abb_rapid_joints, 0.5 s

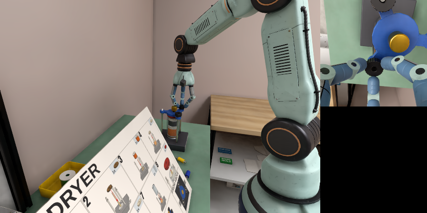R joints 38 2 111 7 60 -18, 310 -233 177, 0 0 -100, 92 -39 0, 24, tips 0 -20 147, 18 10 147, -17 10 147. Torso joints 223. Base. Camera 203 543 448, 24 -91 -35, -96 -27 3
MoveAbsJ [37.6,1.6,110.5,6.9,60.4,-17.8], vmax, fine, tool0;
g_MoveTo 24.3;
Set_thumb [0.0,-19.6,146.7];
Set_index [18.3,9.7,147.5];
Set_middle [-17.4,9.9,147.1];
Set_torso [223.0];
Set_base [0.0,0.0,0.0];

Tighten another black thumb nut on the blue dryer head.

MoveAbsJ [37.5,1.8,110.7,6.9,59.9,-11.8], vmax, fine, tool0;
g_MoveTo 35.4;
Set_thumb [0.0,-26.0,146.7];
Set_index [22.2,13.5,147.0];
Set_middle [-21.8,12.5,146.2];
Set_base [-0.1,-0.2,0.0];
